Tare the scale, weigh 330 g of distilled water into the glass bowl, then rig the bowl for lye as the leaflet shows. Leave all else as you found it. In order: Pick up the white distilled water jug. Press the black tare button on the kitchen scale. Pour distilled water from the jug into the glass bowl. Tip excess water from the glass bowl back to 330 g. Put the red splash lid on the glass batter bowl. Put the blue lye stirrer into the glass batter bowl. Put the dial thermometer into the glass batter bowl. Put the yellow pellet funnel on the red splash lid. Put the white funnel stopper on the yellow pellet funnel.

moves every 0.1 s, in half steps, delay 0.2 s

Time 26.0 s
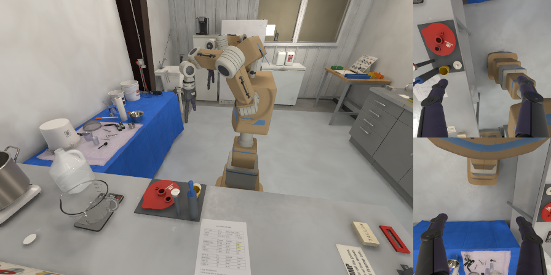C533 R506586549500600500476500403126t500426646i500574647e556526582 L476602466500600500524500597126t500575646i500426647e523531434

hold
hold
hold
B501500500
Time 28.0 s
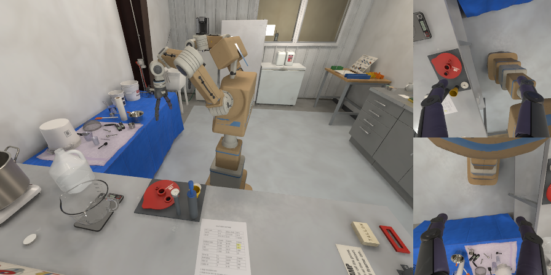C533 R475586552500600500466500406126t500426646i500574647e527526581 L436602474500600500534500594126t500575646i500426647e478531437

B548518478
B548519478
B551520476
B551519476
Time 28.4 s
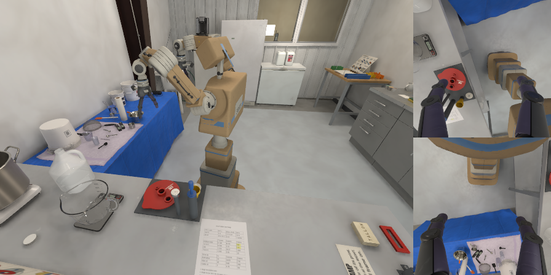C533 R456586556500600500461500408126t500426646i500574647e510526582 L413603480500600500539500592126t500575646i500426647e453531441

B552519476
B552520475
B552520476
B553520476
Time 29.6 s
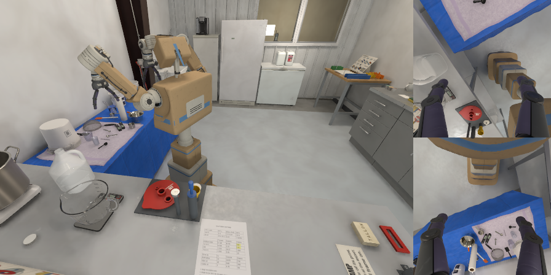C533 R396586577500600500442500418126t500426646i500574647e454526591 L338602512500600500558500582126t500575646i500426647e370531465

B542516481
B540515482
B536514483
B534513484
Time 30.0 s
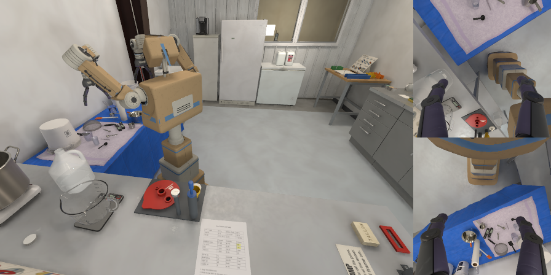C533 R379586586500600500438500422126t500426646i500574647e438526596 L317602524500600500562500578126t500575646i500426647e346531475

B531512485
B528511487
B525510488
B523509490
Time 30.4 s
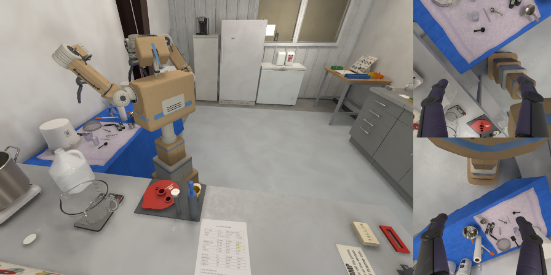C533 R367586593500600500434500425126t500426646i500574647e427526601 L302602534500600500566500575126t500575646i500426647e329531484

B519507491
B516506492
B512505494
B509504496
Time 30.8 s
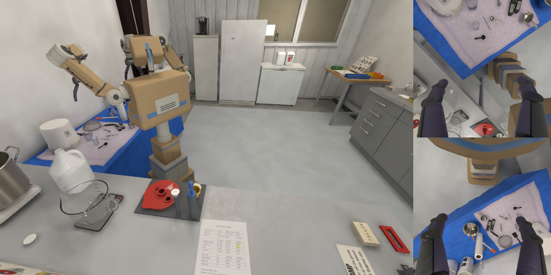C533 R359586598501600500432500427126t500426646i500574647e419526604 L292602541500600500568500573126t500575646i500426647e317531491

B505502498
hold
hold
Lt500502499i500503500
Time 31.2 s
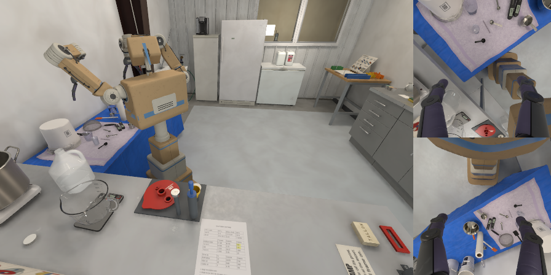C533 R355586601501600500431500428126t500426646i500574647e415526605 L288602544500600500569500572126t500575646i500426647e312531493

Li500509501
Li500514502
Li500515502
Li500514501
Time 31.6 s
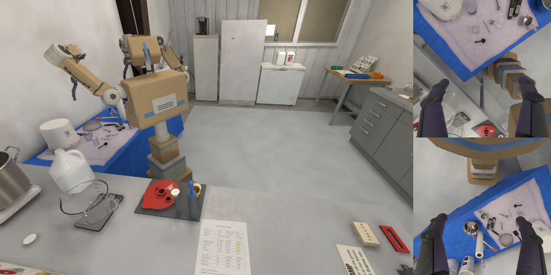C533 R356586601500600500431500428126t500426646i500574647e415526605 L288602544500600500569500572126t500576645i500430647e312531494

Li500512499
Li500511498
Li500508498
Li500504499
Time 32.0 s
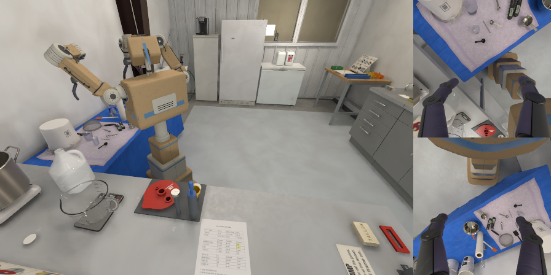C533 R355586601500600500431500428126t500426646i500574647e415526605 L288602544500600500569500572112t500576645i500448648e312531494

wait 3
Lt500501500
L504496500
L506494501
hold
hold
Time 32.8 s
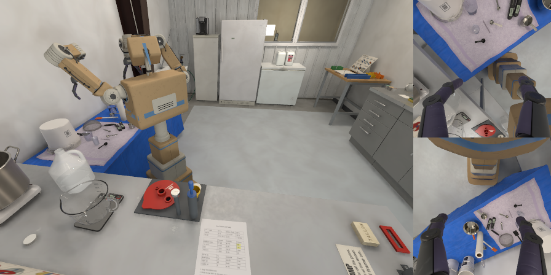C533 R356586601500600500431500428126t500426646i500574647e415526605 L288602544500600500569500572105t500577645i500455647e312531494

hold
L514496503505500498500
L527496509512500495500
L544492516522502489500
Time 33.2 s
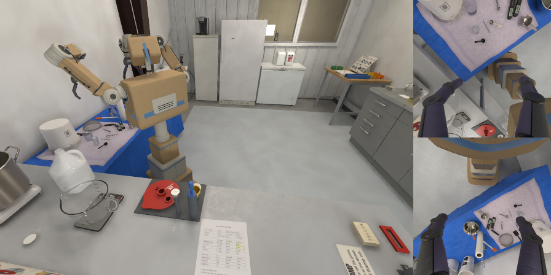C533 R356586601500600500431500428126t500426646i500574647e415526605 L289602544500600500569500572106t500578645i500455647e313531494

L556490522531502484500
L562482519534502482500
L562474515535502480500
L563468508535504480500
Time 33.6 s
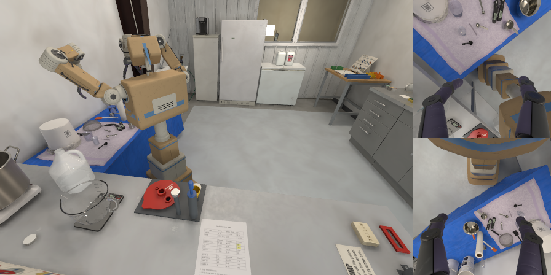C533 R356586601500600500431500428126t500426646i500574647e415526605 L298601548508598517569482570106t500578645i500455647e310535485

L562462503537504481500
L558454497536506483500
L557446489536506483500
L558440485535506480500
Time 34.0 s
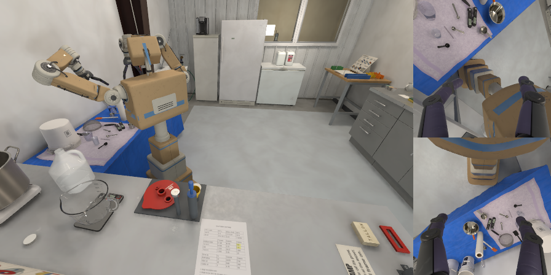C533 R356586601500600500431500428126t500426646i500574647e415526605 L310594550521589540566457561106t500578645i500455647e307546469

L556436480534508482500
L553430471534508482500
L552426466534510482500
L552420462534510482500
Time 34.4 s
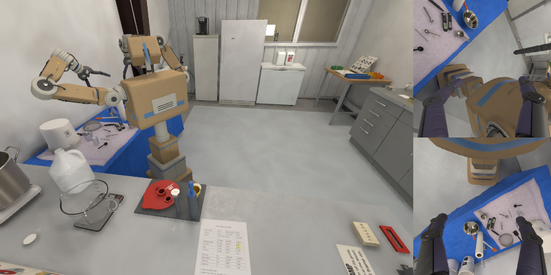C533 R355586601500600500431500428126t500426646i500574647e415526605 L321582547533573560563436544106t500578645i500455647e305562458

L549418458534512482500
L547416453533512481500
L547412448534512482500
L547414445534514482500
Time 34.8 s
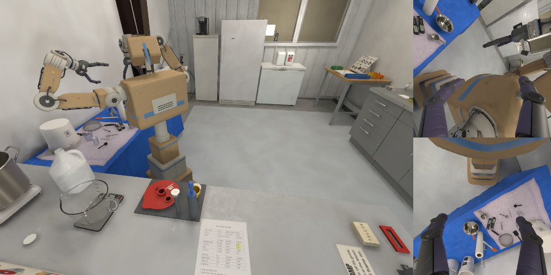C533 R356586601500600500431500428126t500426646i500574647e415526606 L331565539546552573556420522106t500578645i500455647e304576453

L545414440533516479500
L543418439533516479500
L540420440533516481500
L540424437531516480500e493540510
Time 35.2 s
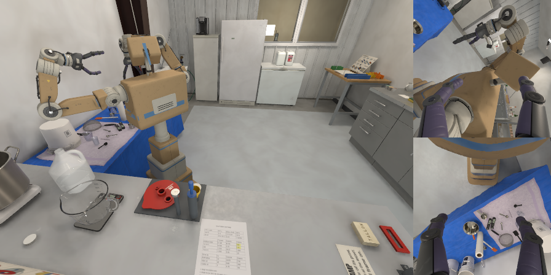C533 R356586601500600500431500428126t500426646i500574647e415526606 L340547527557527577545411498106t500577645i500455647e302588453

L538430436532518478500e492540511
L534446439531520480500e489542517
L527460440530522482500e486548522
L513482441529526484500
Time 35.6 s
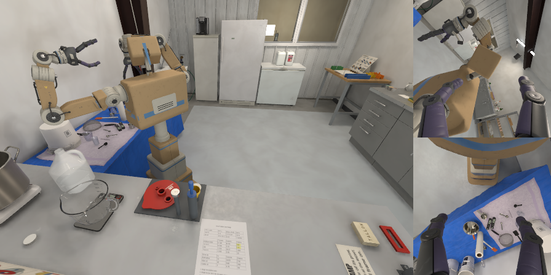C533 R356586601500600500431500428126t500426646i500574647e415526606 L347533514567502574532409474106t500577645i500455647e300595455

L497508444526530489500
L484534449525532495500
L474550450523534499500
L470562450524534501500
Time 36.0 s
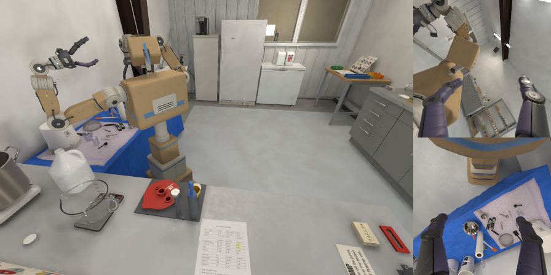C533 R355586601500600500431500428126t500426646i500574647e415527605 L348531502579482559516414452106t500577645i500455647e297606461

L463568449524532501500
L462574448524532501500
L459580449524532501500
L458584451525530504500
